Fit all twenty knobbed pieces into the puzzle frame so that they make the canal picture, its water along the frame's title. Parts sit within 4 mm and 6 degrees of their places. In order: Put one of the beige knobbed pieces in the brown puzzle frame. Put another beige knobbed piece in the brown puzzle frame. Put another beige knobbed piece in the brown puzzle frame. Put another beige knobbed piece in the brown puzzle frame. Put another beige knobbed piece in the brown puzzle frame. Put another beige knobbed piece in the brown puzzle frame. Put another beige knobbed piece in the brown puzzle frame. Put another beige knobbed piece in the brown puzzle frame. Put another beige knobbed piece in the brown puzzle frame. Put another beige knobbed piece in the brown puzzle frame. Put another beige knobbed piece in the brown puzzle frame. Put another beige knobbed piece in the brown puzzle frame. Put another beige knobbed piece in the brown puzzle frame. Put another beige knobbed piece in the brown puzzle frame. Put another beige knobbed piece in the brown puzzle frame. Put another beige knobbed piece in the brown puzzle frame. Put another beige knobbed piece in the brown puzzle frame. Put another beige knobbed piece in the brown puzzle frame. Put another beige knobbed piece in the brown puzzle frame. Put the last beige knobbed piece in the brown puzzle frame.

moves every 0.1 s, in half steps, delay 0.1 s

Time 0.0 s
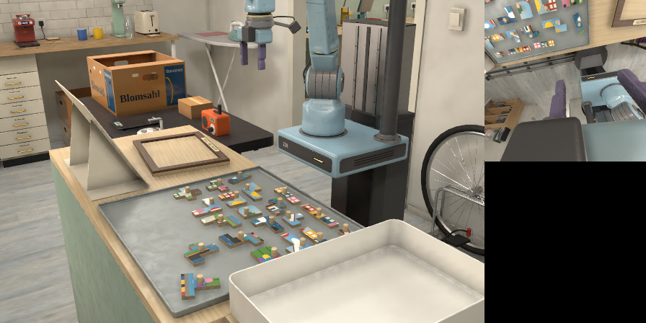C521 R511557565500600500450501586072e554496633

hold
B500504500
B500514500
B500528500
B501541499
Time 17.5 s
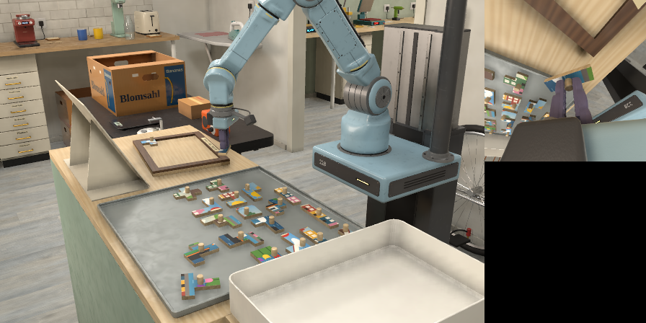C521 R483619597500600500528500596010e539509595

R462500579502432500500
R463500581500432500500
R462502579500434500500
R461500581500434500500
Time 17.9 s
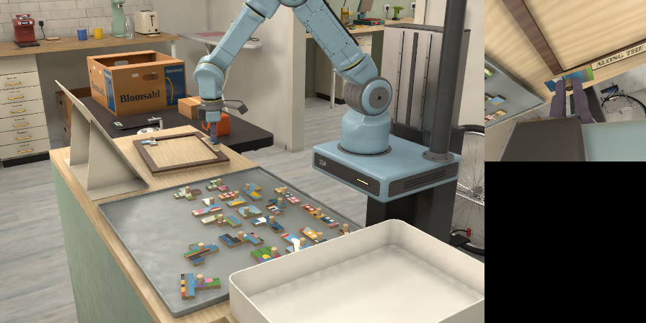C521 R475619614500600500478500597010e532510609

R461500581500432500500
R462500579500434500500
R462500579500432500500
R462500579498432500500
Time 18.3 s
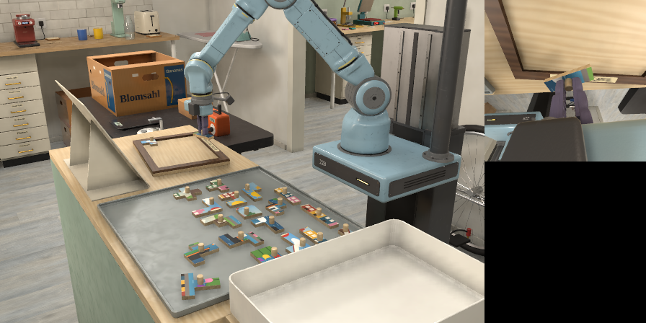C521 R467619632501600500433500575010e526513624

R463500581498432500500
R461500581500432500500
R462502579500434500500
R464504575500436500500
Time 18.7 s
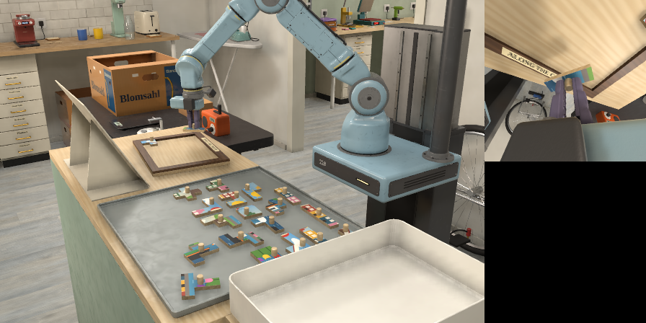C521 R458619649501600500405501532010e522518639

R467504568500438500500
R474508553498450502500
R482514537498464502500
R491518522500480500500
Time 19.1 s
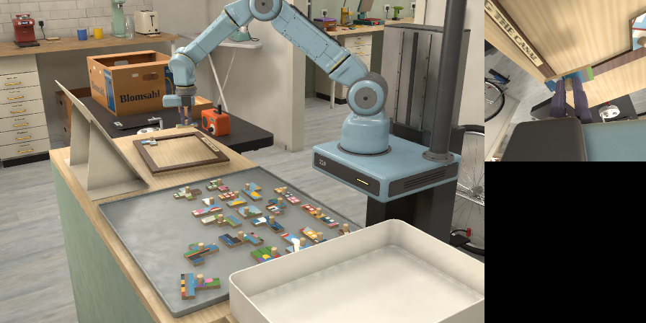C521 R451621665500600500401500485010e518526653

R497520505
R500514500500498500500
R500510500
hold
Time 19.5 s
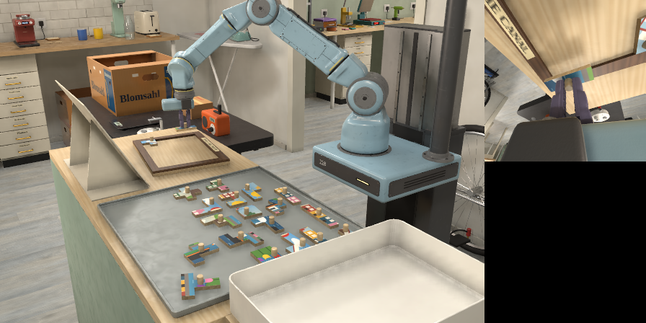C521 R450624666500600500402500479010e517528654

hold
hold
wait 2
R500502500
R498508498
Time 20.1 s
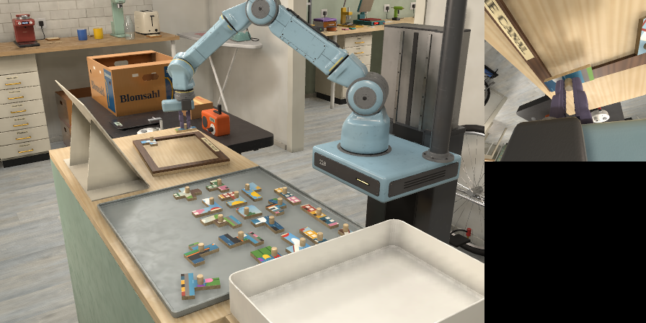C521 R450625666500600500402500479010e517528654

R498510498
R498510500
R500510500
R500510500
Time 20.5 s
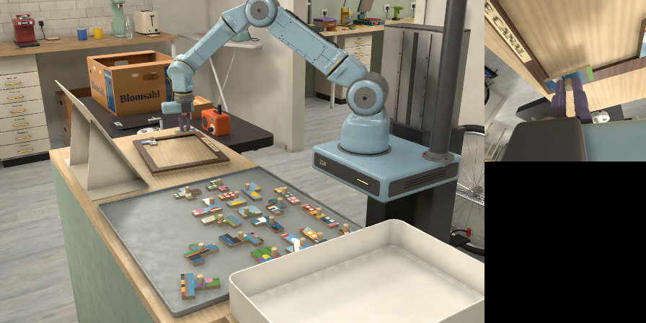C521 R450627666500600500402500479010e516530654

R500510500
R500510500
R500510500
R500510500e495502493
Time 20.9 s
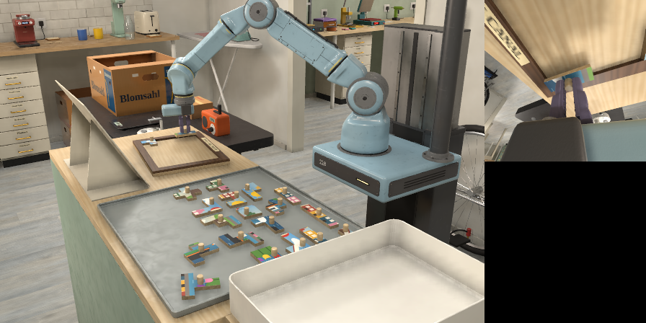C521 R450629666500600500402500479010e515531654

R502510502
R502510502
R503508506
R501504504
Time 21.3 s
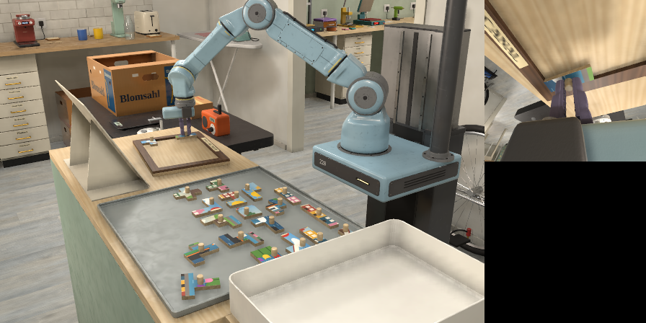C521 R450631666500600500402500479010e514532654

R500502502
hold
hold
R500500500500500500510
hold
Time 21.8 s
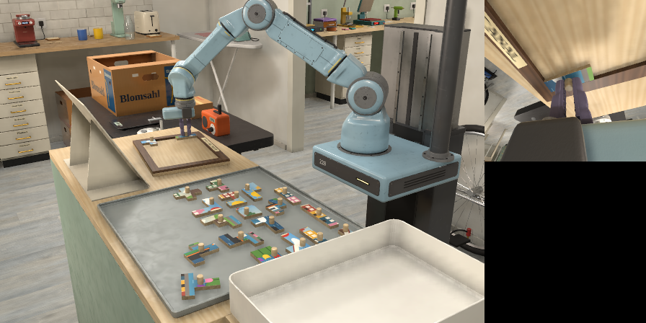C521 R450631667500600500402500479010e514532654

hold
hold
R500498500
R502486500
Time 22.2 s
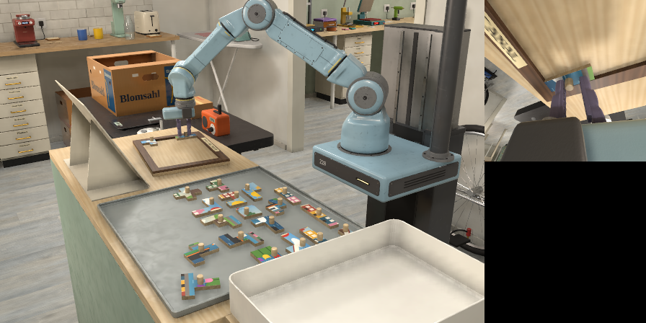C521 R450631667500600500402500479021e514532654

R502470500
R506456489500504500500
R512448472500508500500
R523456440502512500500
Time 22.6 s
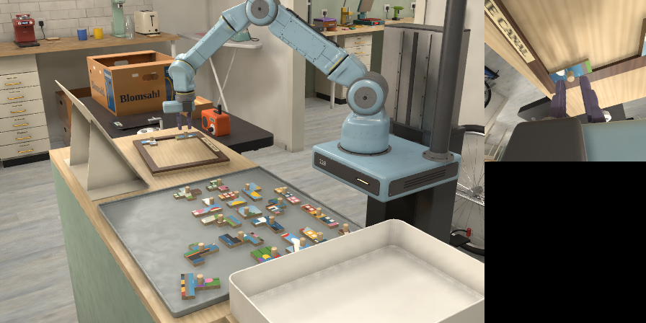C521 R451624665500600500402500481021e516528653

R536474411500516500500
R545490389500520500500
R548496383500520500500
R547500379500520500500
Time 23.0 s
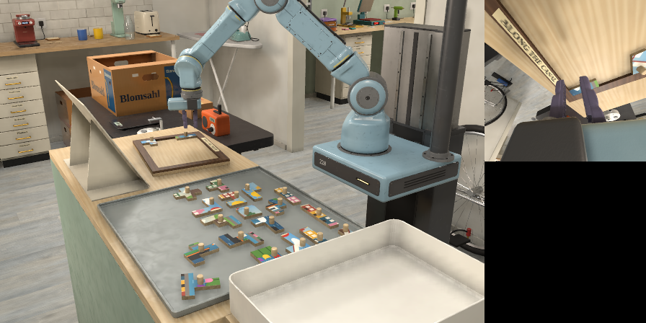C521 R459619645500600500400500494021e522518642

R547500381500522500500
R549500380500522498500
R547500379500520498500
R549500376500520500500
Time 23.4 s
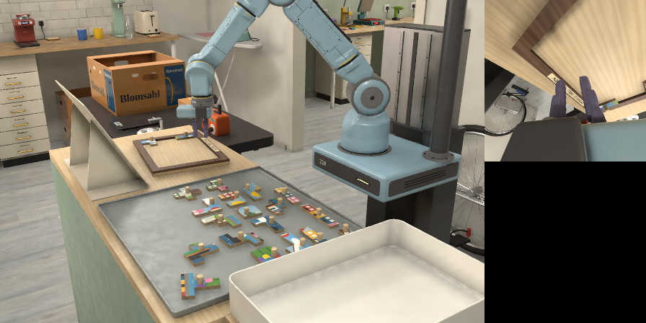C521 R470619619500600500401500510021e527512627

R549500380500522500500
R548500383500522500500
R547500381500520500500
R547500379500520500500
